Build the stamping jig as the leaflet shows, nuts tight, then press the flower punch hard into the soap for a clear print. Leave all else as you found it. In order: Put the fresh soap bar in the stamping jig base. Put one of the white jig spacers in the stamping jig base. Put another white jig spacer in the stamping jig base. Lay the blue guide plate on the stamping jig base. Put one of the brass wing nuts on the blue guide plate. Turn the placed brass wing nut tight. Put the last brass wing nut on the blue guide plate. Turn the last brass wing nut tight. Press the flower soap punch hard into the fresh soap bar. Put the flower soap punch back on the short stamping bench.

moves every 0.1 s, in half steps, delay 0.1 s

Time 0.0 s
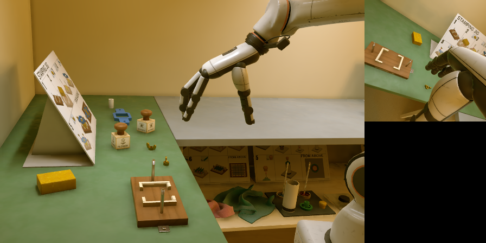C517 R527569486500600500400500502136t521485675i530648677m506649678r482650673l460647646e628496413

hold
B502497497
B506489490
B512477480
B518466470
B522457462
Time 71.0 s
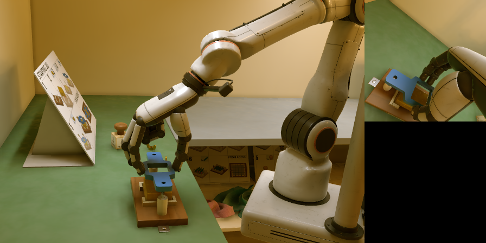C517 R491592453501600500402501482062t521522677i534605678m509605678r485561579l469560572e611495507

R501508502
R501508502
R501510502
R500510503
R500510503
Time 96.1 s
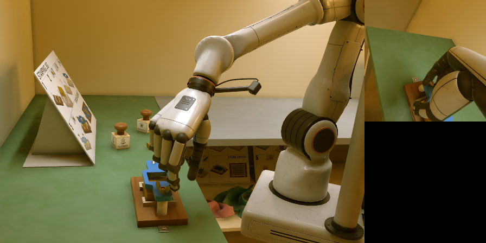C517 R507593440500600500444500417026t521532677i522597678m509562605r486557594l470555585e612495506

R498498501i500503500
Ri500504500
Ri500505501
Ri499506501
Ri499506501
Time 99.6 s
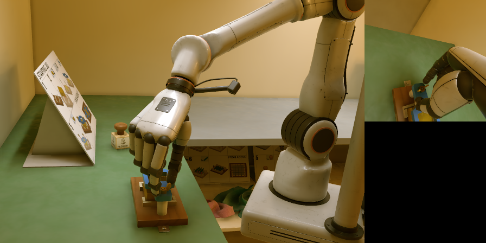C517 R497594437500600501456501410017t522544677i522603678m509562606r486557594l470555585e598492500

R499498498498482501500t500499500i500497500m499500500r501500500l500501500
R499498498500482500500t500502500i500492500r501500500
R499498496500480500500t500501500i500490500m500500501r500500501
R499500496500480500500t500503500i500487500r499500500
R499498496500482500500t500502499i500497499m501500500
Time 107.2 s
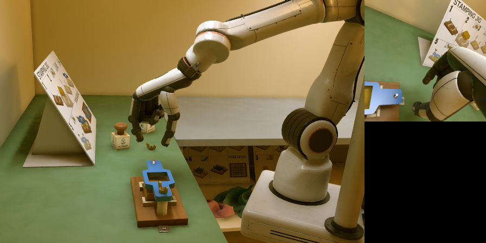C517 R485587489500600499405500531030t522531677i522602679m509562605r486557594l470555585e617496504

R496518598503516500500
R499520599503516500500
R500522600503514500500
R501524599503514500500
R501528599504516499500
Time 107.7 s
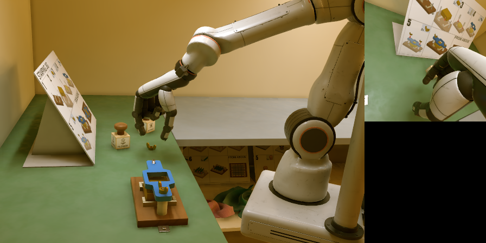C517 R484593516500600498410501543030t522531677i522602679m509562605r486557594l470555585e614495496

R501532595504516499500
R498532580503512500500
R495530562503510500500
R492526540503508500500
R489522520
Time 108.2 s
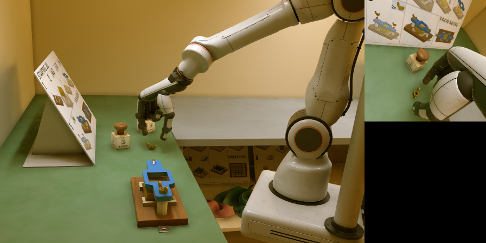C517 R483602537501600498416501553030t522531677i522602679m509562605r486557594l470555585e603493495

R493512507503502500500
hold
hold
hold
R500508497503504500500
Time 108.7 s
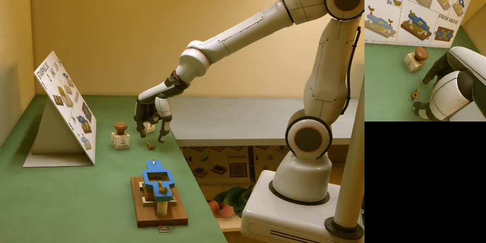C517 R482604538500600499416501555030t522531677i522602679m509562605r486557594l470555585e600493496

R501516494504508502500
R501524494
R500526497
R500522500
R500512500
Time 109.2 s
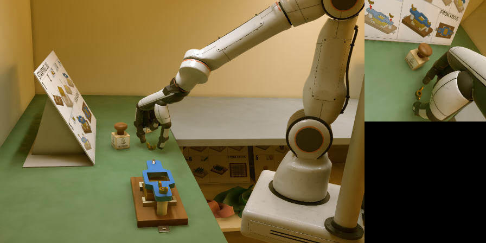C517 R482609537500600501418499558030t522531677i522602679m509562605r486557594l470555585e598492497

R500504500
hold
R503500500
hold
hold
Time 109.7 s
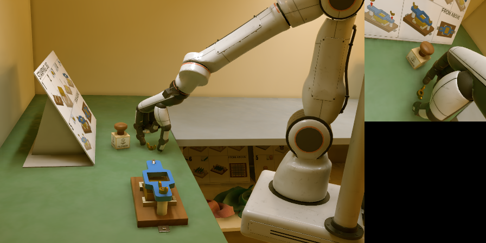C517 R482611537500600501418499558030t522531677i522602679m509562605r486557594l470555585e597492497

hold
Rt500506500i500493500
hold
Rt500506500i500493500
Rt500505500i500493500
Rt500504500i500493500
Rt499500500i500497499
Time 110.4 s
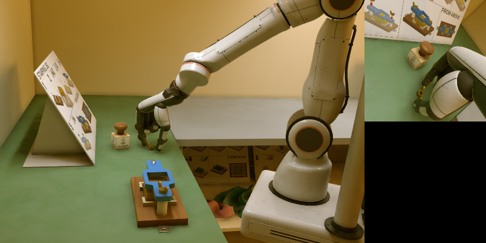C517 R482610537500600501418499558019t522537677i522594679m509562605r486557594l470555585e597492497

Rt500505499i500494498m500500499r500500499l500500499
Rt500510498i501490497m500500496r500500496l500500496
Rt501514497i501487497m500499495l501500496
Rm500500495r500500496l501501496
Rt501515497i502487497m500500495r500500496l501501496
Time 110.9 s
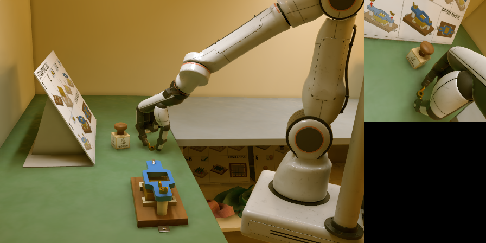C517 R482610537500600501418499558017t521538677i521591678m509561601r486557590l470556581e597492497

Rm500500495r500500496
Rm500500496r500501496l500501497
Rt501513496i502486496m500500496r500501496l500501497
Rm500500496r499501496l500501497
R500490500t501513497m500500496r499501496l500501497
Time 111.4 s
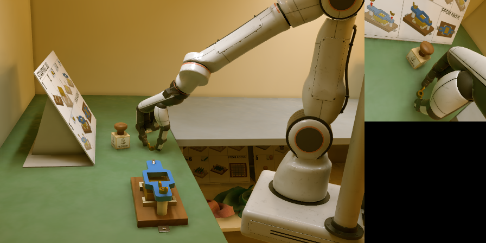C517 R482610537500600501418499558017t521538677i522591679m510562595r486557585l470557576e597492497

R500474500m500501496l500501497
R501456492
R502446479i501487497m499502498r500502499l500501499
R506440459
R508440438
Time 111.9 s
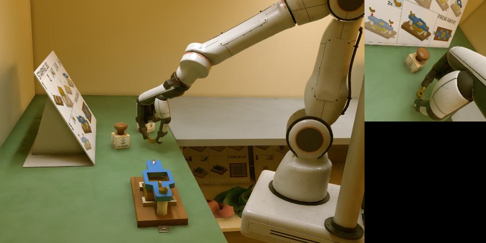C517 R482602535499600501418499558018t521538677i522591678m510563590r486558580l469559573e602493496

R508446421499498498500t501514497r499502499
R507456412
R508464407
R508472404
R511478404
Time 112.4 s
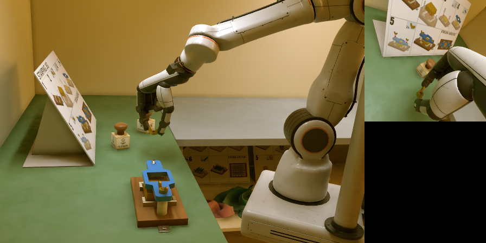C517 R484589514499600502418498557018t521538677i521591679m509564589r485561580l469559572e614495498

R510482403497498500500
R509488401
R509494398496496498500
R509500405
R508506424
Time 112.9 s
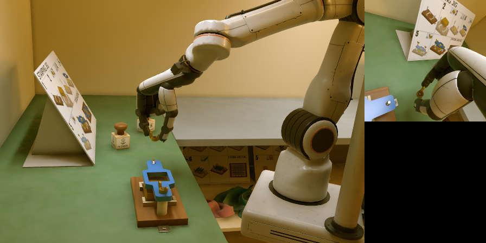C517 R487585487498600502417497556018t521538677i521591679m509564589r485561580l469559572e613495506

R507512444
R505516465
R501514480
hold
hold
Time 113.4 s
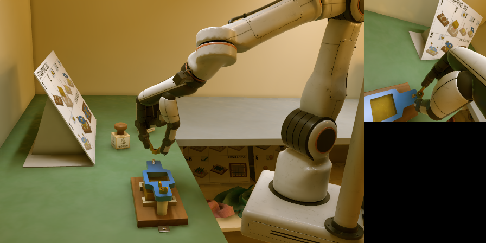C517 R488588473499600501417499556018t521538677i521591679m509564589r485561580l469559572e606494506

hold
R501500502
R501506502500500503500
R500510500501500504500
R502512499501500504500
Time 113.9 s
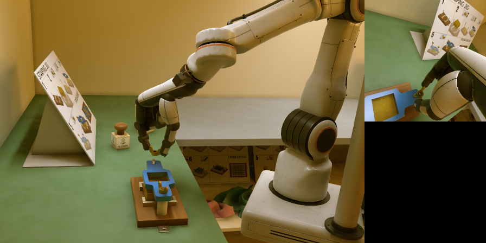C517 R488588473499600501417499556018t521538677i521591679m509564589r485561580l469559572e606494506

R502512499501500504500
R501510502
R501510502
R501510502
R501506502
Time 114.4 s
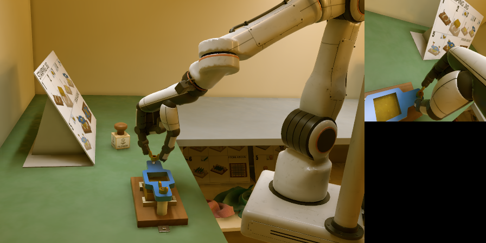C517 R488591473496600501417496556018t521538677i521591679m509564589r485561580l469559572e606494506

hold
hold
hold
Ri502485496
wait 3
Rt500510497i502487496
Rt500504499i501495499
Rt500499500i500501500
Rt500499500
Rt500498500i499501500
Rt500497500i500501500
Rt500495500i500504499m500500501r500500501l500500501
Rt500493500i500509499m500500503r500498506l500500504
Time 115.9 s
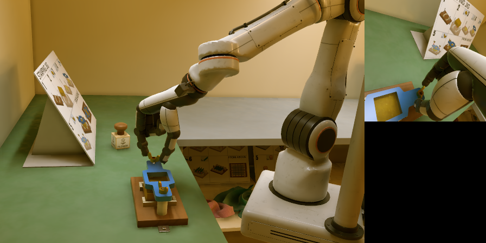C517 R488592473496600501417496556021t521537676i521595679m509564589r485561580l469559572e606494506

Rt500496500i500507499m500498510r500498505l501497507
Ri500503500m500499508r500498509l502495506
Rm500500509l501498506
Rm500500508r500499507l501499505
Ri500499500m500498505r500500503
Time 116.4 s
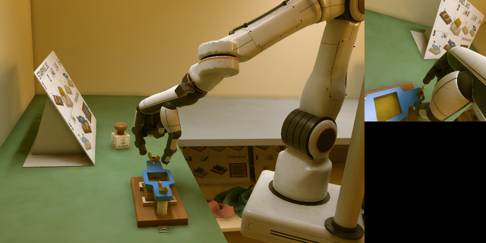C517 R488592473496600501417496556030t521531676i521602678m509563599r486558589l469555580e606494506

Rm500500503r500500503l501500502
Rm500500502r500500502
Rl500500501
R496500491498500497500
R490502475497500492500
R498502470
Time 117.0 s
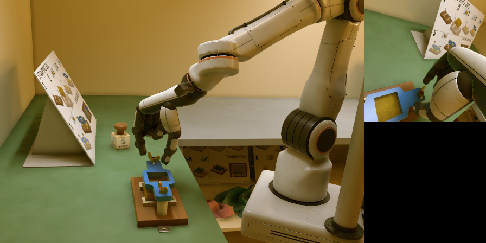C517 R488592472497600500417497556029t521531676i521602678m509561605r486558594l469555584e605493505

R513500474l501500500
R517498493
R510500518
R512500531
R520498535
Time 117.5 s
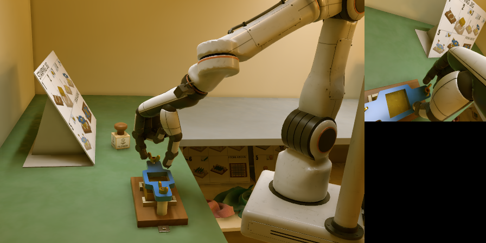C517 R490593468499600500417499556029t521531676i521602678m509561605r486558594l470555585e603493505

R531498530i500499500
R539500517
R540500498
R538500481
R524500468500500497500i499497499
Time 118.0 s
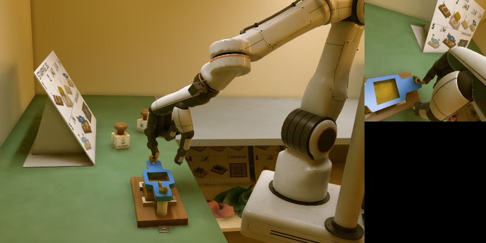C517 R497593473499600500417499556030t521531676i522603679m509562606r486558594l470555585e612495510

R510500461i500496499
R492500461i500495499
R477500464
R465500478
R459500494
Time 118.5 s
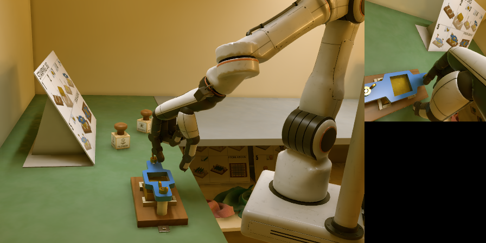C517 R499593464500600500417499556028t521531676i521599678m509561605r486558594l470555585e606494509

R460500513
R466500529i500503500
R483500539i500504500
R499500544i500505501
R517500542i499505501
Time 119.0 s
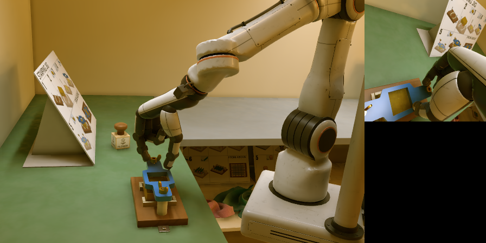C517 R490593467501600500417501556027t521531676i522597677m509562606r486558594l470555585e602493505

R530498533i499505501
R540498518
R543500502i499501500
R536500482i499498500
R527500469
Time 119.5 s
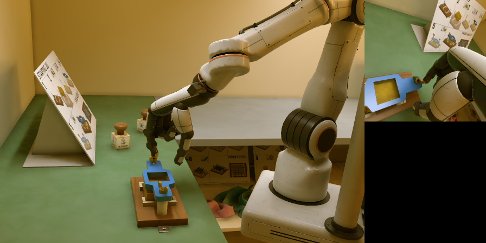C517 R497593474499600500417500556031t521531676i521606678m509562606r486558594l470555585e612495510

R511500463i500495500
R496500459i500493499
R479500466i501493499
R466500475i501493499
R458500493
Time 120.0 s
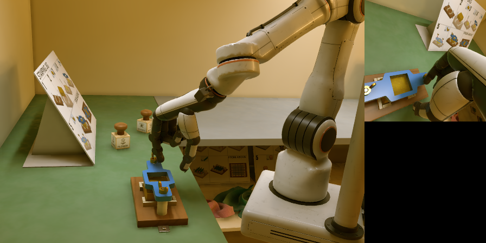C517 R499593465499600501417499556029t521531676i520601678m509561605r486558594l470555585e606494509

R458500510i501499500
R468500527i500502501
R480500538i500504501
R498500543i499505501
R516500543i499505500
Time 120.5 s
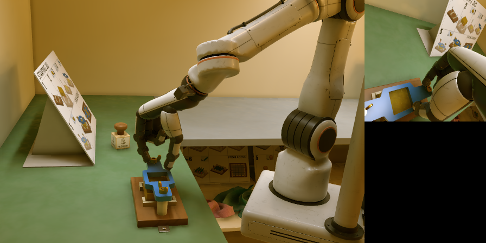C517 R490593467501600500417501556026t521531676i522596678m509561605r486558594l470555585e602493504

R530500533i499505500
R539500521i499504500
R541498503
R538500485
R528500470i500497500
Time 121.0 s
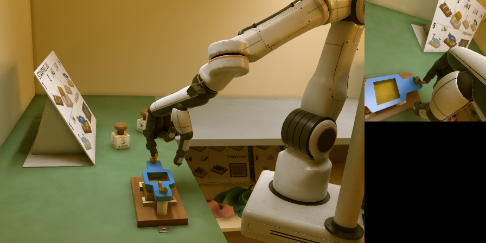C517 R497593474499600500417500556031t521531676i521605678m509562606r486558594l470555585e612495510

R514500464i500495500
R497500461i500494500
R481500462i500493499
R467500474i501494499
R460500489
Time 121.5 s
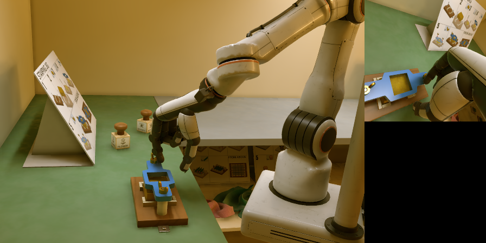C517 R499594465500600500417499556029t521531676i520602678m509561605r486558594l470555585e606494509

R470500499
hold
Ri500503501
hold
R500500503i500504501
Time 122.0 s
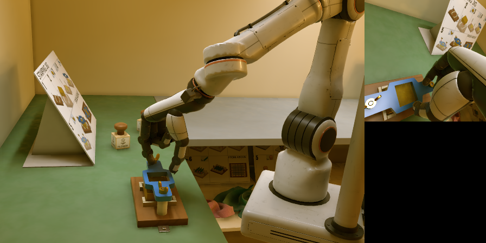C517 R494594463500600500417500556027t521531676i522597678m509561605r486558594l470555585e602493506

R489500512i499504500
R477500526i499505500
R481500535
R493500542i499505501
R513498542i499504501
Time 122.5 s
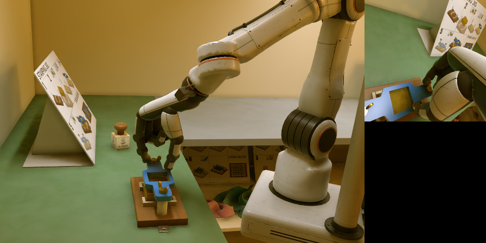C517 R490594467500600500417500555028t521531676i522600678m509562606r486558594l470555585e602493505

R527498535
R539500521i499501500
R542500504
R538500488i499496499
R529500472i500495499
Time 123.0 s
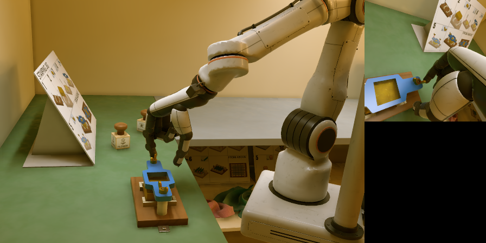C517 R497594474499600500417500556032t521531676i521607679m509562606r486558594l470555585e611495510

R515500462i500494499
R500500458i501493499
R482500464i501493499
R469500473i501494499
R460500489i501496500
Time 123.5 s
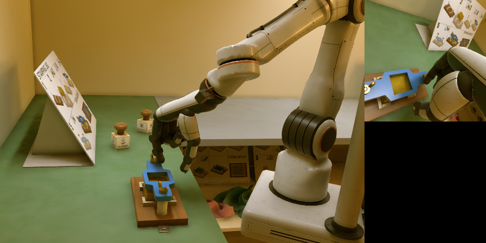C517 R499594465499600501417499556029t521531676i520601678m509561605r486558594l470555585e607494509

R459500504i501499500
R467500523i500502501
R481500535i500504501
R497500541i499506501
R509500540i499506501
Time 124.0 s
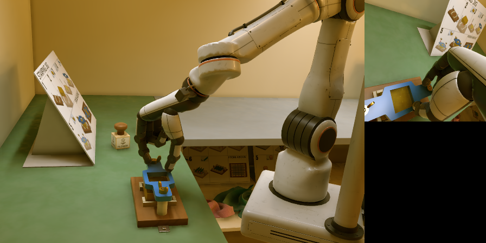C517 R491594467501600500417500556026t521531676i522596677m509561605r486558594l470555585e602493505

R511498529i499506501
hold
Ri498502500
hold
Rt500502500i499500499
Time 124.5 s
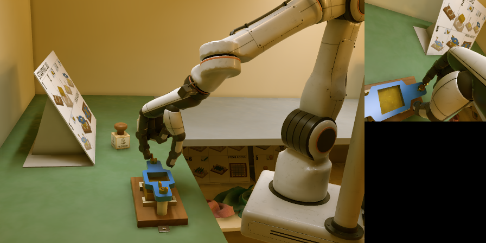C517 R491594472500600500417500555029t521531676i522603679m509562606r486558594l470555585e606494506

R501500504500496500500t500507500i500498499
R498500504500490500500t500512500
R498498504500486500500t500511500i499500500
R496498505500484500500t500510500i500501500
R496498505501484502500t500500499i500496500m500500499r500500499l500500499
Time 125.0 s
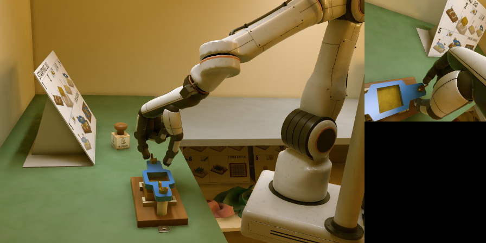C517 R491594472500600500413500550019t521542676i521602678m509562606r486558594l470555585e607494506

R495498503501484502500t500498500i500499500m499500500r500499500l501500500
R495498503500484500500t500502500i500494500m499500500l501500500
R493500505500486500500t500501501i500490500m500500501l500500501
R495500503500486500500t500502500i500489500
R497498502500484500500t500502500i500488500
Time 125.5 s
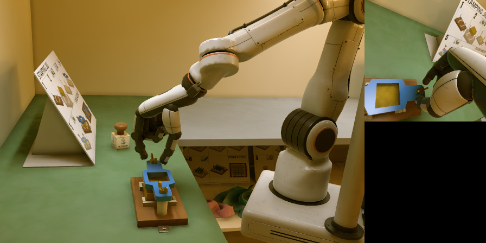C517 R489594473500600501407500536013t522545676i522598678m508561605r486557594l470555585e610494506

R498498504t500504499i500498499m500501499r500500499l501500499
Rt500499500i500499500m500501500l501500500
R501500502498500501500t500499500i500499500
Rt500502499i500494499m500500499r500501499l500500499
Rt500499500i500499500m500499500r500501500l500501500
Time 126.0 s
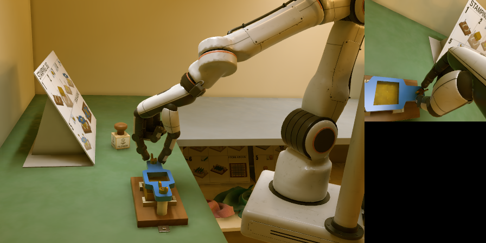C517 R488594473500600501404500529008t521546676i522589678m509562605r486557594l470555585e611495506

Rt500499500i500501500l500501500
R501498502500512500500t500502500i500498500m500500499r500500499l500500499
R501498502500528500500t501508498i501493498m500500495r500500496l501500496
R500500500500546500500t500499501i500501501m499500500r500500501l501499500
R498500501500560500500t499501501m500500502r500500502
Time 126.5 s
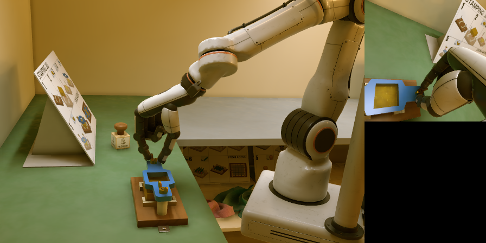C517 R489594474500600500408500538003t522549676i522585678m509562604r486557592l470556583e610494506

R500500500500568500500t500497501i499500500
R501502502502568499500t502505498i500495498m500500498r500500498l500501499
R501502502502570499500t502512497i501487497m500499495r500500496l501500496
R501500502502570499500t503513497i502487497r500500496l501501496
R501500502500570497500m500500495r500500496l501501496
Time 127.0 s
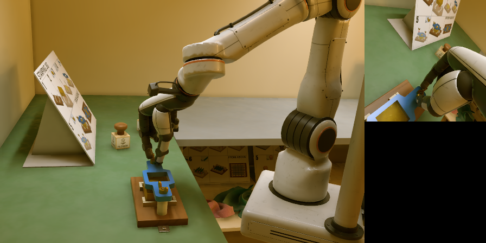C517 R488594473499600500447500585004t520548676i523585678m509562603r486557592l470556582e593492499

R501502502500568497500t504512497i501488496m500500495r500500496l501501496
R501502502500570497500r500501496
R502502503500570497500m500500496r500501496l500501497
R502502503499570498500m500500496r500501496l500501497
R504502502499570498500
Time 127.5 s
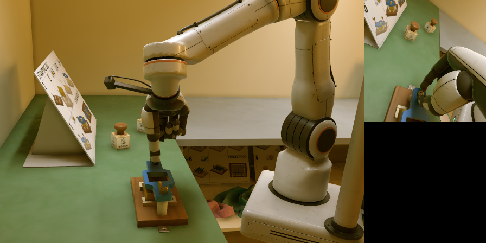C517 R488594474499600501509499600002t514549676i523583678m509562596r486558585l470557577e575494488

R504502502499570498500t509513497m500500496r499501496l500501497
R506502501499570498500
R506500501499556498500m500501497r499502498
R504502499499538498500
R506502498499528498500m500502498r500502499l500501499
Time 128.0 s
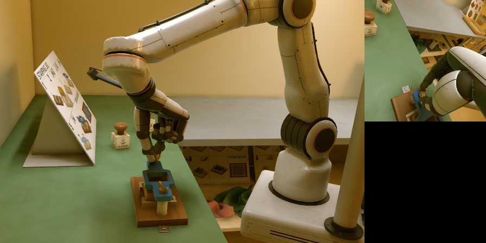C517 R488594474499600501564500577002t508549675i524583678m509562591r486559580l469559573e561499485

R506500498497526500500
R506500498497526500500
R506502498499528498500
R505500497499528498500
R505500497497528500500
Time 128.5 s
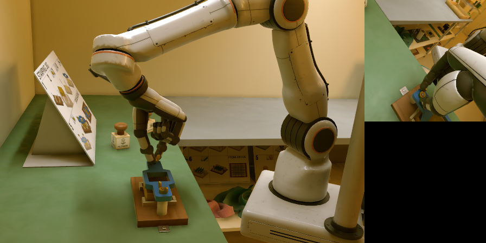C517 R488594474499600502579499561002t505550675i524582678m509564589r486560580l469560572e557500485

R505502497497528500500
R503498500500496500500
hold
hold
hold
